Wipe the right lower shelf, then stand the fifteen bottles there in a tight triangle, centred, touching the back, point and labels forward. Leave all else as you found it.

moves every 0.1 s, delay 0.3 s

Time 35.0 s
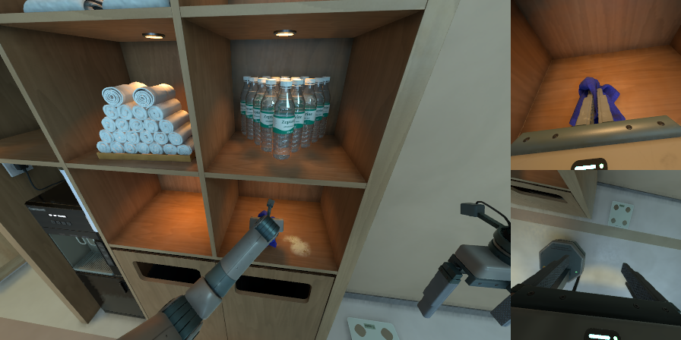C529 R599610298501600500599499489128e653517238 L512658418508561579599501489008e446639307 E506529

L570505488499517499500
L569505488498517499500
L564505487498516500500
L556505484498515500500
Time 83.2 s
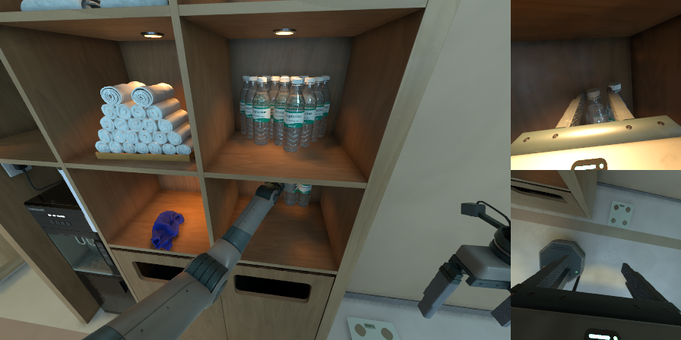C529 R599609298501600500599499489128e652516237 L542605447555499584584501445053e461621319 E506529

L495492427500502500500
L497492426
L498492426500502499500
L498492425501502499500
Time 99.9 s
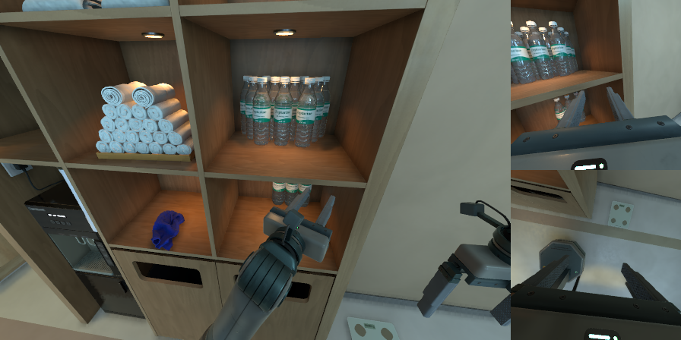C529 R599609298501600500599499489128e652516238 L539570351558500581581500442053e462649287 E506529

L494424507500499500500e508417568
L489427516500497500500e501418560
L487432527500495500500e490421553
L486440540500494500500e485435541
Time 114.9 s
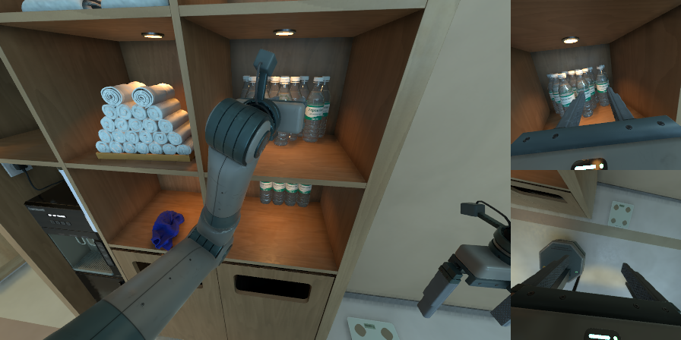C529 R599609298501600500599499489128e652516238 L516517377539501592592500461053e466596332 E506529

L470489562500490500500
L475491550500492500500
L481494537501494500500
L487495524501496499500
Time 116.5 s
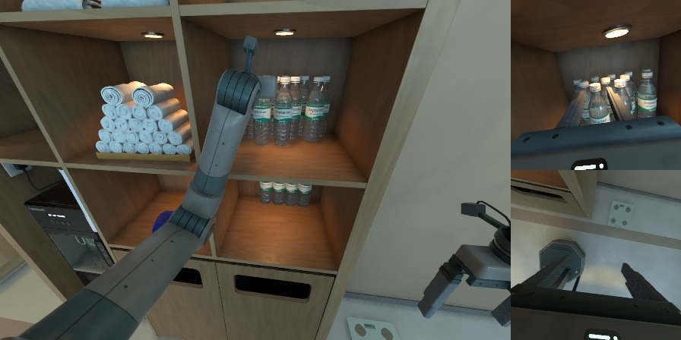C529 R599609298501600500599499489128e652516237 L500510417519500598598500481053e455587338 E506529

L502498519
L501498512
L500499508
L500499504
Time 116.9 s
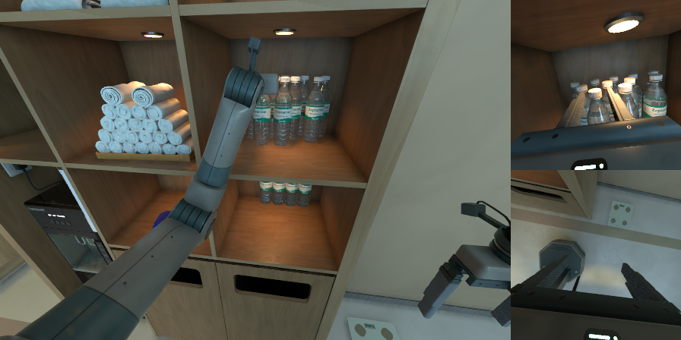C529 R599609298501600500599499489128e652516237 L503510428519500598598500481053e455584339 E506529

hold
hold
L498499499500500500473
hold
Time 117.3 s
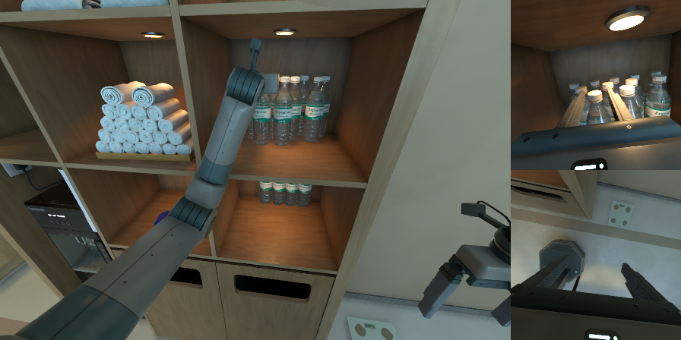C529 R599609298501600500599499489128e652516237 L503510431519500598598500481053e456582339 E506529

hold
hold
L499498498500500500493
L499493497
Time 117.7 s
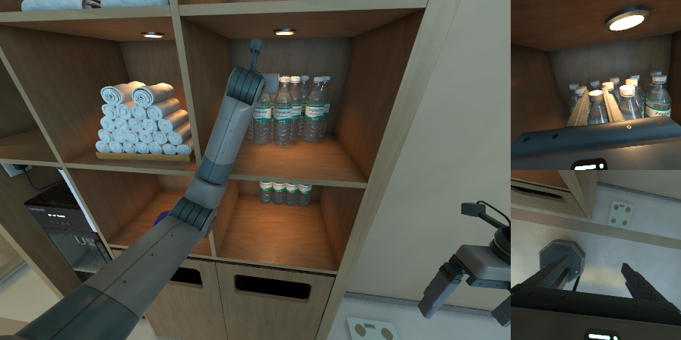C529 R599609298501600500599499489128e652516237 L503510431519500598598500481032e456582339 E506529

L499487493500501500500
L500484483500503500500
L501482470501507500500
L502485456501511500500e490503501
L503489445501514500500e488509500
L504493442501515500500e487509500
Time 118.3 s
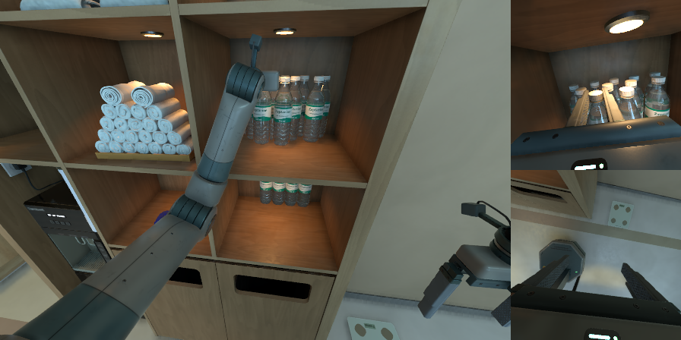C529 R599609297501600500599499489128e652516236 L503508430520501598598500480032e456581339 E506529

L504495444501514500500e491510499
L503496455501511500500
L502497466500509500500
L501497480
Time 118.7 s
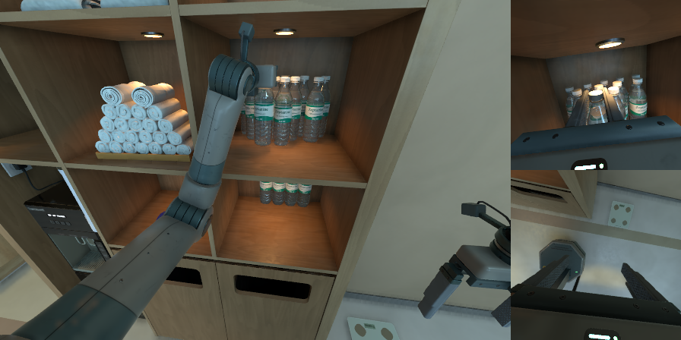C529 R599609298501600500599499489128e653517237 L505504415533501594594500467032e453582340 E506529

L500497489
hold
hold
hold
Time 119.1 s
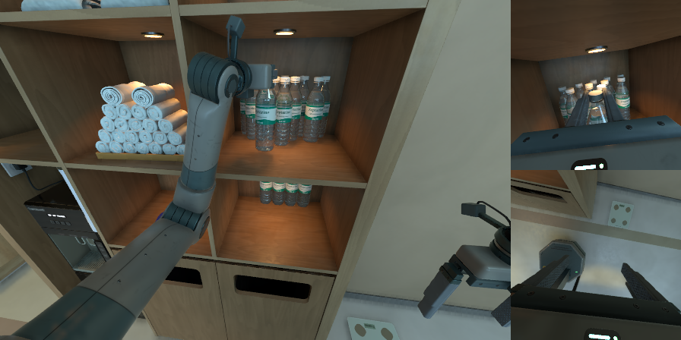C529 R599609298501600500599499489128e653517237 L506504403543501590590500457032e451584339 E506529

L499497489501502499500
L500496478501505499500
L503496460501511499500
L505495445501515500500
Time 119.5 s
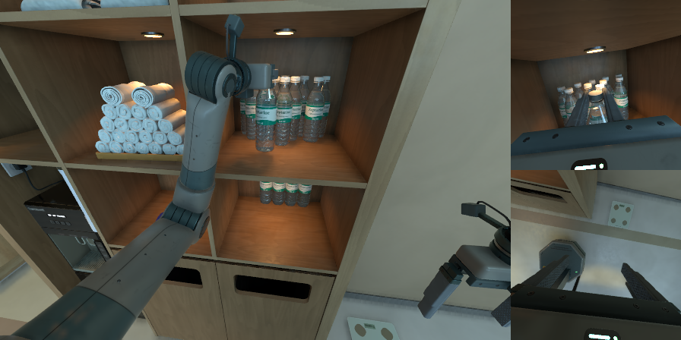C529 R599609298501600500599499489128e652517237 L506504402544501590590500456032e451584339 E506529

L506494432500519500500
L507494424500521500500
L508494420500523500500
L509498419501523500500
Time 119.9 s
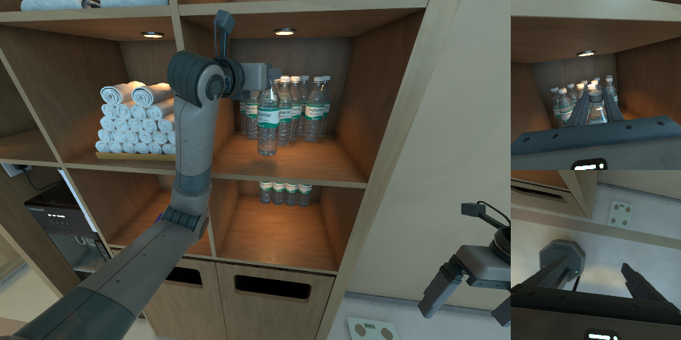C529 R599609298501600500599499489128e652517237 L507503390554500584584500446032e451585339 E506529

L509509424501522500500e493505499
L509523432501521500500e488521496
L507542450500518500500e486545488
L505558468500514500500e489566478
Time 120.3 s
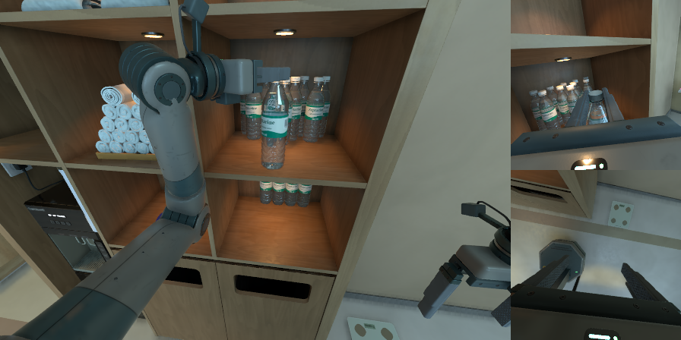C529 R599609298501600500599499489128e652517237 L511503363574500567567500426032e451583340 E506529

L504568485500510500500e489580468
L504573495500507500500e487586460
L503574500e487585452
L501574501e485582446
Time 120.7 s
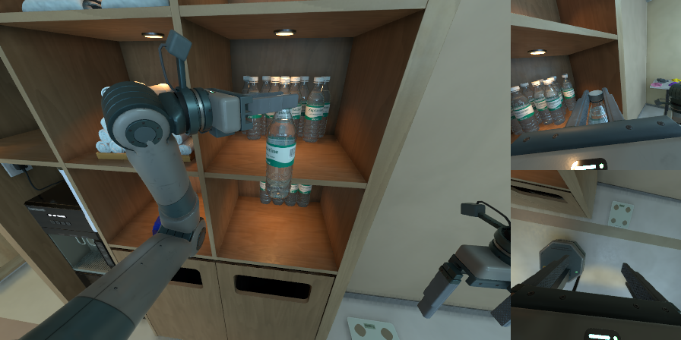C529 R599609298501600500599499489128e653517237 L513516351584500555555500416032e448593337 E506529

L499574501e484578440
L498575501e483573435
L496575500500498500500e483569429
L494574500500496499500e484563424
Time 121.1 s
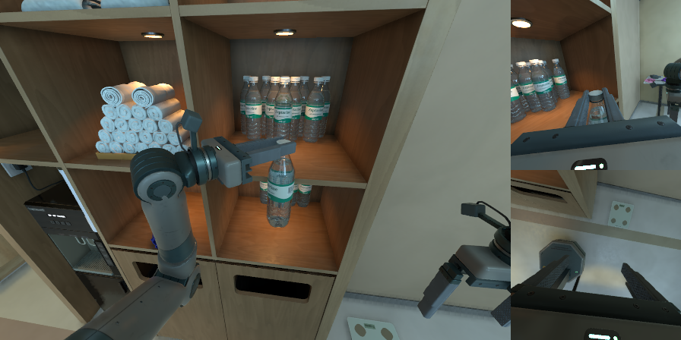C529 R599610298501600500599499489128e653517237 L514540351586500551551500414032e444620323 E506529

L491573501500493499500e485557419
L489573504500490500500e488550417
L486569516500486500500e495540421
L484563530500483500500e505530430
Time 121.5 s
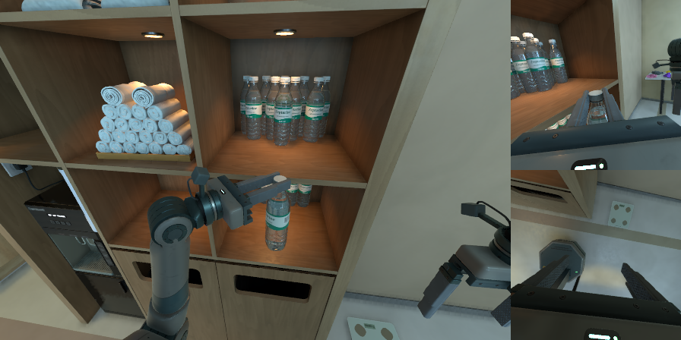C529 R599609298501600500599499489128e653517237 L513564352585500553553500415032e439643302 E506529

L482551547500479500500e519519449
L481540560501476500500e532510468
L481526569501475500500e543502488
L481516574501474500500
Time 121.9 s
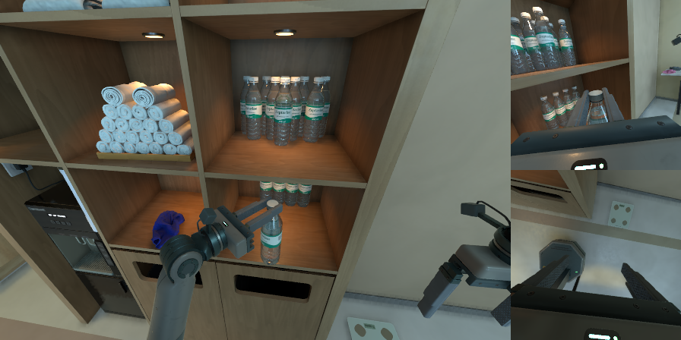C529 R599609298501600500599499489128e653517238 L510587358576500565565500424032e436657277 E506529

L482508576501475499500e548489516
L482504577501475499500e535485527
L482501577501475499500e530482533
L481500577501475499500e526479538
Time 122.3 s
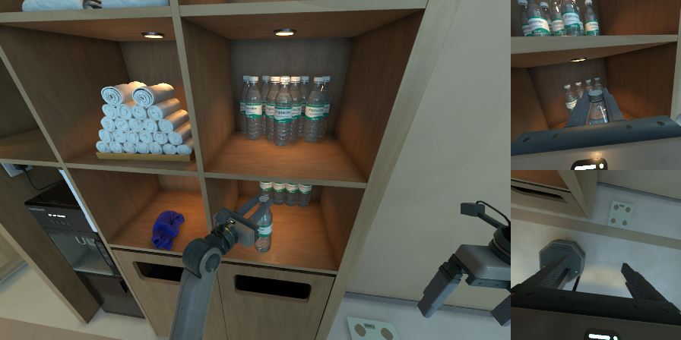C529 R599609298501600500599499489128e652516238 L504596380556499583583500444032e446659269 E506529

L482499576501475499500e526475540
L482499575501475499500e526472543
L483499575501475499500e527467545
L484499574501476499500e528463548
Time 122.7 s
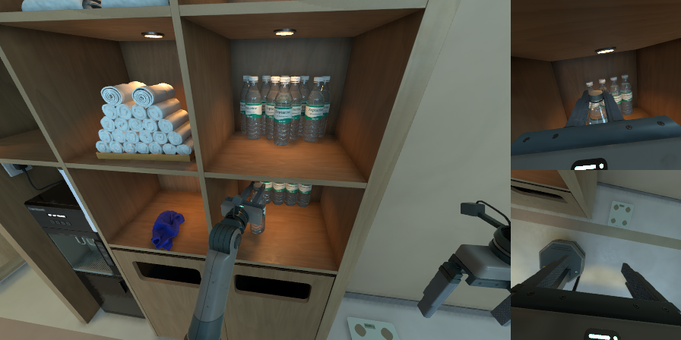C529 R599609298501600500599499489128e652516237 L499599405532499595595500468032e456654277 E506529

L486499573501478499500e523458552
L490499571501481499500e514454556
L496499567501486499500e503451558
L501499561502490499500e502449554
